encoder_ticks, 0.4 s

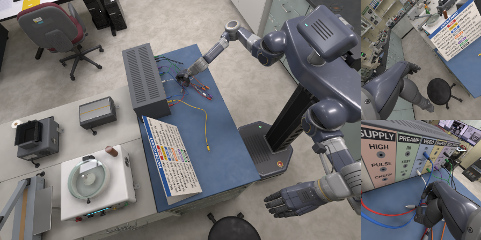R joints 71 81 -97 98 42 -69 97, 535 -391 915, 21 15 -97, 57 -82 -1, 11, tips 17 28 107, 17 66 108, 7 43 74, -10 40 66, -22 39 60. L joints 81 98 -30 86 90 -113 9, 376 431 1261, 0 0 -100, -100 0 0, 96, tips 15 12 123, 21 -106 124, 4 -106 125, -13 -107 122, -28 -104 102. Torso joints 566. Base. Camera 640 438 1994, -2 -47 -88, -96 26 -12
2853,2966,940,3161,2528,1261,3156,11,17,28,107,17,66,108,7,43,74,-10,40,66,-22,39,60,2970,3164,1703,3031,3068,760,2146,96,15,12,123,21,-106,124,4,-106,125,-13,-107,122,-28,-104,102,566,0,0,2048

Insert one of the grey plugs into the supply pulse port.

2865,2960,932,3162,2519,1275,3154,11,18,28,106,17,66,108,7,43,74,-10,40,66,-21,40,59,2970,3162,1703,3033,3068,760,2146,96,15,12,123,21,-106,124,4,-106,125,-13,-107,122,-28,-104,102,567,0,0,2048
